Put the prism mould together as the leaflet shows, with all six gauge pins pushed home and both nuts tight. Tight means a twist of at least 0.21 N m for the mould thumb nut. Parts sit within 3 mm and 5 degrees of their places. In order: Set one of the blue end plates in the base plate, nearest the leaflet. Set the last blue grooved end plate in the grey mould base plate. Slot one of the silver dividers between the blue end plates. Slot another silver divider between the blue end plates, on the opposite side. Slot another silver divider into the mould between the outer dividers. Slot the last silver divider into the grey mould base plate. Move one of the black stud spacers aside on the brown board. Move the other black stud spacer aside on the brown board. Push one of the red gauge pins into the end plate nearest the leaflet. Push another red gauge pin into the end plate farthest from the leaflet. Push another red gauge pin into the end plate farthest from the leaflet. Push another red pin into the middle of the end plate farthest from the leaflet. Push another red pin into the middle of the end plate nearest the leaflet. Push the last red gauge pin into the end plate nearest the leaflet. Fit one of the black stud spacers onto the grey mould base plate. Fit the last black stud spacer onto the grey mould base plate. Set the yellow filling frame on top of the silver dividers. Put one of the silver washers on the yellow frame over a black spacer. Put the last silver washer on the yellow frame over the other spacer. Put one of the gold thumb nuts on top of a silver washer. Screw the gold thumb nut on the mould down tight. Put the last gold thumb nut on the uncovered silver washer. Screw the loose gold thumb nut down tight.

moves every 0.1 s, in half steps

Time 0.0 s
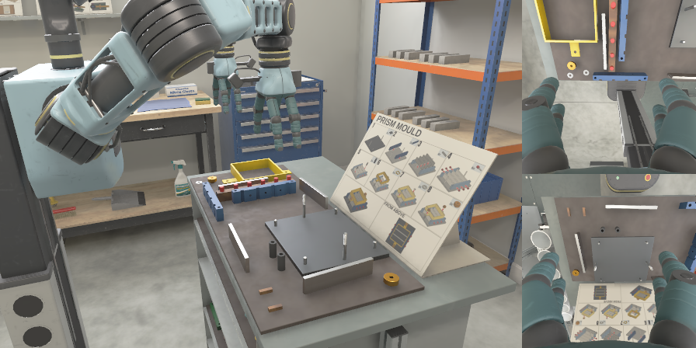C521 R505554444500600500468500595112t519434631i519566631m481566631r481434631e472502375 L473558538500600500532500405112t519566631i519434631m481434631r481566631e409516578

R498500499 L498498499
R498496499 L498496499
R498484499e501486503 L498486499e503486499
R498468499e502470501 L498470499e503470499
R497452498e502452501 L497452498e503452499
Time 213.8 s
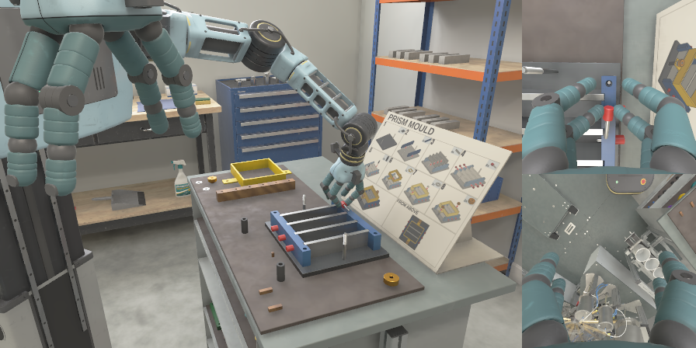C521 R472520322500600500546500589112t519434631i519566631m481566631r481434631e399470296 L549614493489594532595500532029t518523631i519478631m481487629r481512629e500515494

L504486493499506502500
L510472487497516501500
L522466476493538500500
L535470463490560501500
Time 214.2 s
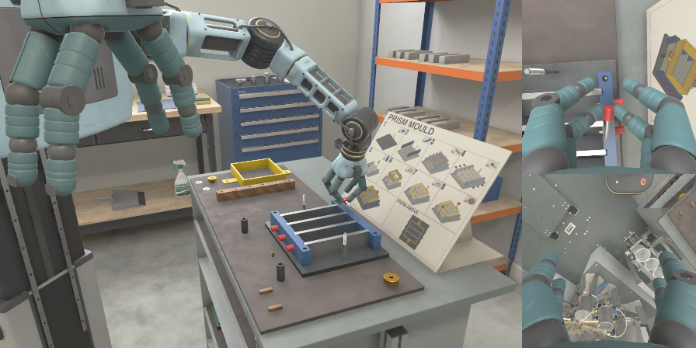C521 R472520322500600500546500589112t519434631i519566631m481566631r481434631e399470296 L550611492492594532597500525029t518523631i519478631m481487629r481512629e499513495

L547482451487580502500
L556490443487594502500
L559496438488602500500
L562500437492606498500
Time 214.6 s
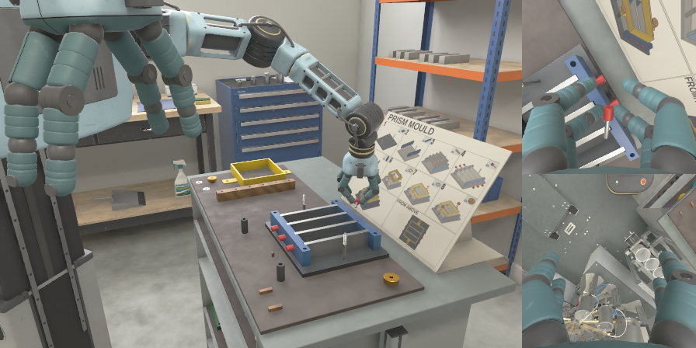C521 R472520322500600500546500589112t519434631i519566631m481566631r481434631e399470296 L559608483506597525596501471029t518523631i519478631m481487629r481512629e500513494

L562500437499608494500e505496491
L562502437502608492500
L559504438506606490500
L557510441509600489500
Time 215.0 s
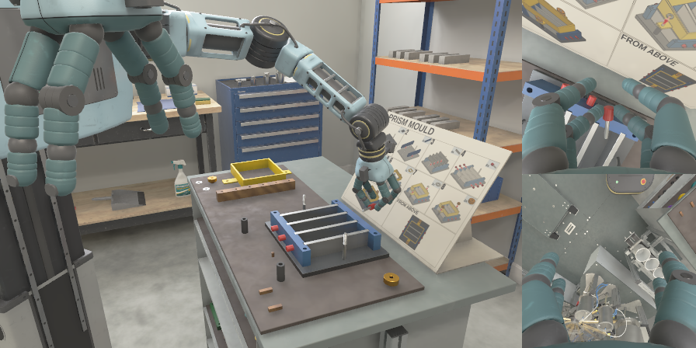C521 R472520322500600500546500589112t519434631i519566631m481566631r481434631e399470296 L569608474522596517564499423029t518523631i519478631m481487629r481512629e502513490

L548522449509584489500
L537536462506564490500
L522546476504538493500
L512552488
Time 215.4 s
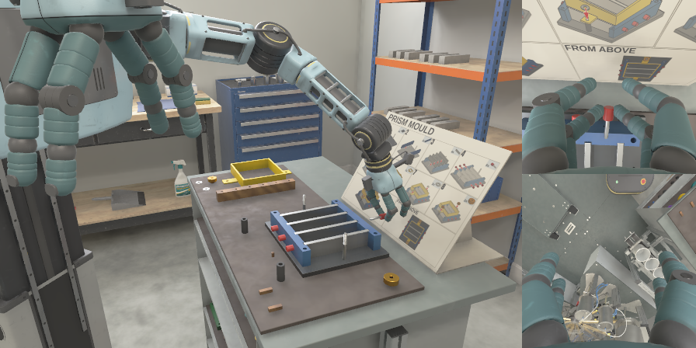C521 R472520322500600500546500589112t519434631i519566631m481566631r481434631e399470296 L575613468531594512534500406029t518523631i519478631m481487629r481512629e504516486

L506552494
L502548497
L499534497
hold
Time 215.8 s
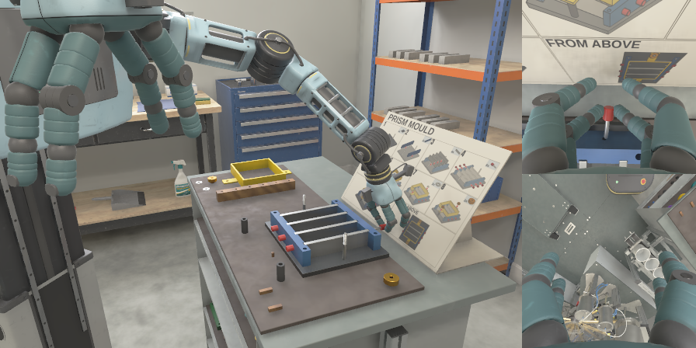C521 R472520322500600500546500589112t519434631i519566631m481566631r481434631e399470296 L576620468532594511533500406029t518523631i519478631m481487629r481512629e504520482

hold
L499504497500502500500
hold
hold
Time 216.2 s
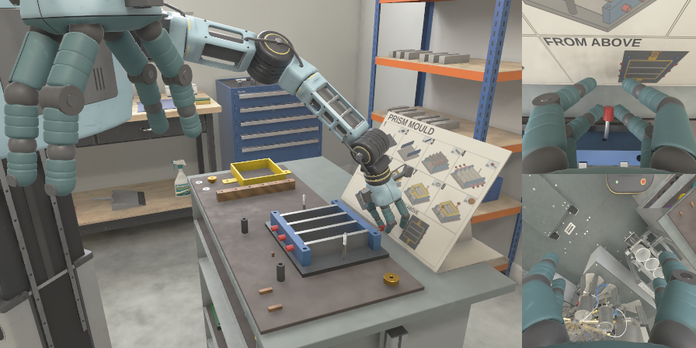C521 R472520322500600500546500589112t519434631i519566631m481566631r481434631e399470296 L576620468532594511532500405029t518523631i519478631m481487629r481512629e504521482

L502504497500500500500
hold
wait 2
L498502499
L497502498
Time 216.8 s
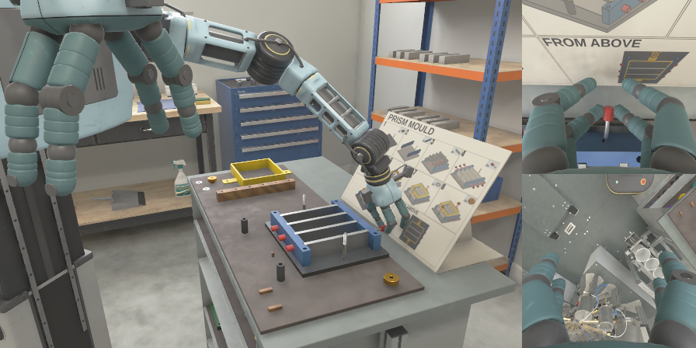C521 R472520322500600500546500589112t519434631i519566631m481566631r481434631e399470296 L576621468532594511532500405029t518523631i519478631m481487629r481512629e504521482

hold
L498502499
hold
hold
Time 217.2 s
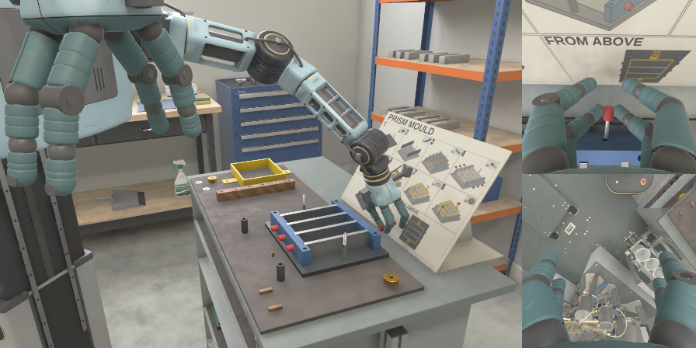C521 R472520322500600500546500589112t519434631i519566631m481566631r481434631e399470296 L575621468532594511532500405029t518523631i519478631m481487629r481512629e504521482

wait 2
L498504496
L496504495500502500500
hold
L496502495
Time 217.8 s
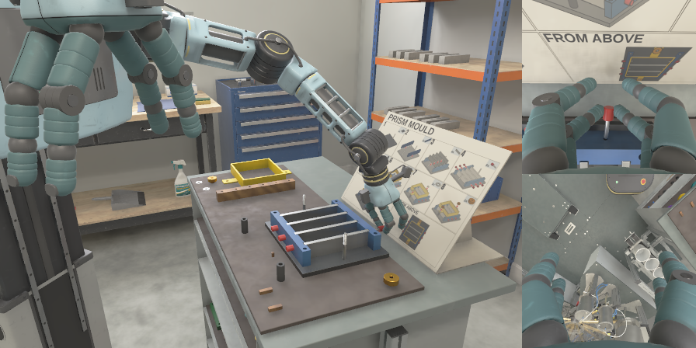C521 R472520322500600500546500589112t519434631i519566631m481566631r481434631e399470296 L575621468532594511531500405029t518523631i519478631m481487629r481512629e504521483

L496502495
L496502495
L496502495
L494502494
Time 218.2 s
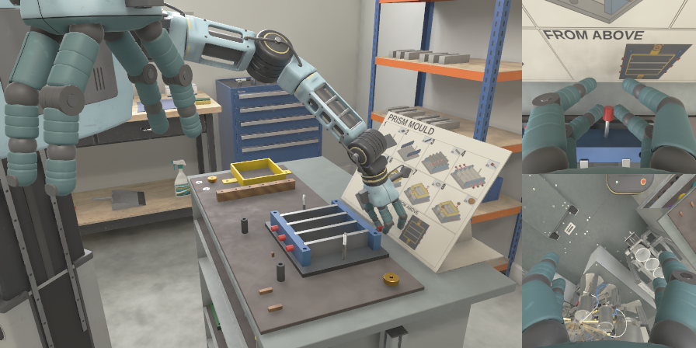C521 R472520322500600500546500589112t519434631i519566631m481566631r481434631e399470296 L574621468533594511531500405029t518523631i519478631m481487629r481512629e504520483

hold
hold
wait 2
L499504497501500503500
L496504500500498504500
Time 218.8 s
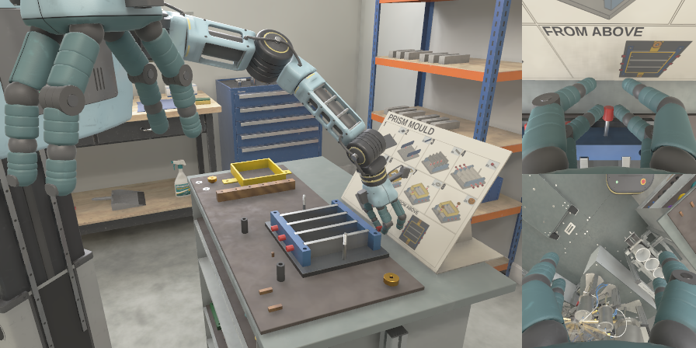C521 R472520322500600500546500589112t519434631i519566631m481566631r481434631e399470296 L574621467532594511531500405029t518523631i519478631m481487629r481512629e504520484

L491504499498498508500
L488504500498498511500
L489504498497500512500
L490506496496500514500
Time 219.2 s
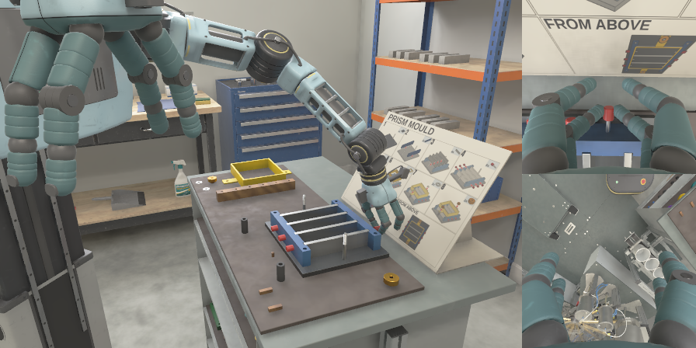C521 R472520322500600500546500589112t519434631i519566631m481566631r481434631e399470296 L572621468528596510532500405029t518523631i519478631m481488629r481513629e503520484

L491506495496500514500
L491506495496500514500
L493504493496500514500
L493502496495500516500
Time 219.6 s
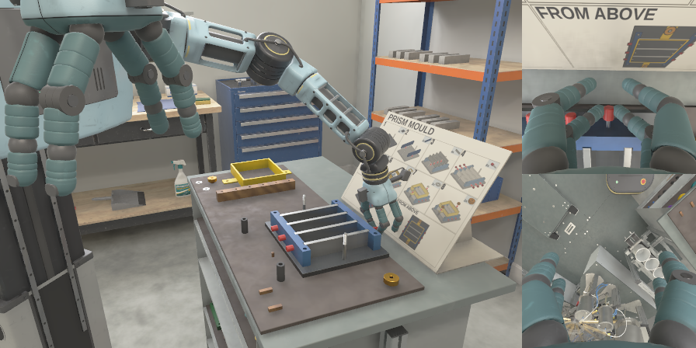C521 R472520322500600500546500589112t519434631i519566631m481566631r481434631e399470296 L570622467520598508532501405029t518523631i519478631m481488629r481512629e504522482

L493504496495502516500
L491504495495502516500
L493504493496502514500
L493504493496500514500
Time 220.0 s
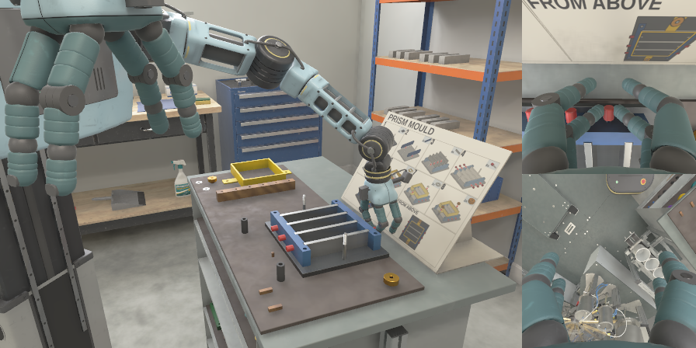C521 R472520322500600500546500589112t519434631i519566631m481566631r481434631e399470296 L569622467512599505532501405029t518523631i519478631m481488629r481512629e504523481

L493504496497500512500
L494504494496500510500
hold
hold
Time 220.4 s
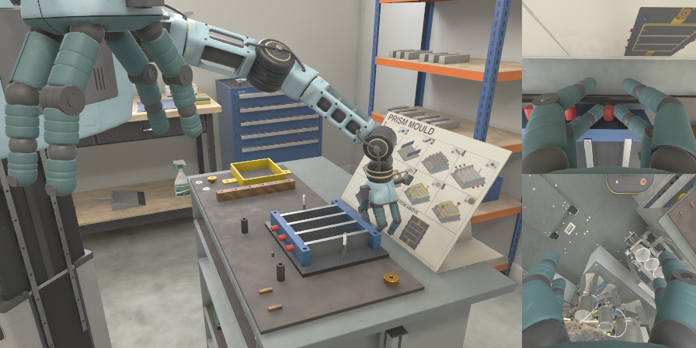C521 R472520322500600500546500589112t519434631i519566631m481566631r481434631e399470296 L568623467507600503532500405029t518523631i519478631m481488629r481512629e504525479

hold
hold
Lm500507497r500493497
Lm500501500r500499500
L499500497t500502500i500498500m500498500r500502500
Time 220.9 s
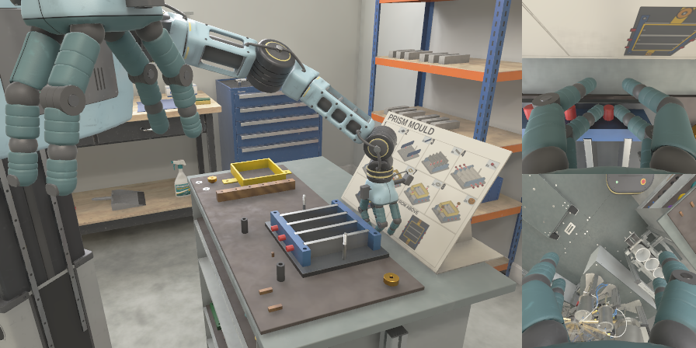C521 R472520322500600500546500589112t519434631i519566631m481566631r481434631e399470296 L568623466506600502532500405029t518523631i519478631m481487629r481513629e504525479

L499498497m500497500r500503500
L503488499t500501500i500498500
L506474499
L506452499m500497500r500503500
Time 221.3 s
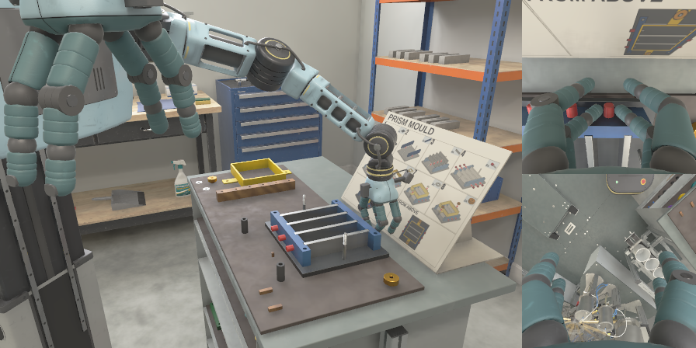C521 R472520322500600500546500589112t519434631i519566631m481566631r481434631e399470296 L568621467506600503532500405032t518524631i519476631m481484629r481516629e504524480

L497432493500504500500m500494501r500507501
L471418478502518501500m500493501r500507501
L440416456502536504500r500506501e477432580
L405432432501558506500m500496501e471440578
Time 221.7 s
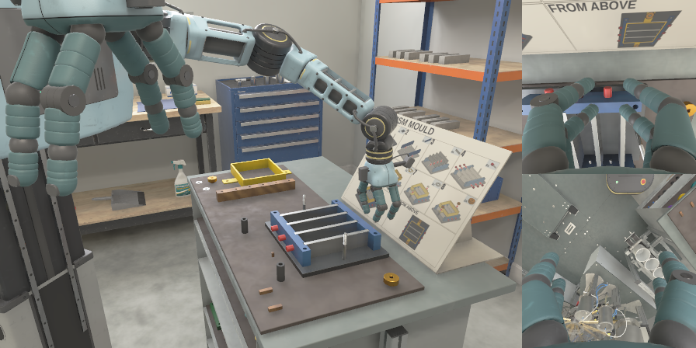C521 R472520322500600500546500589112t519434631i519566631m481566631r481434631e399470296 L565609464507600503524501403032t518524631i519476631m481478630r481522630e503515488

L379456414502574508500r500502501
L364480405502584508500
L358494399502588508500
L356500398502588508500
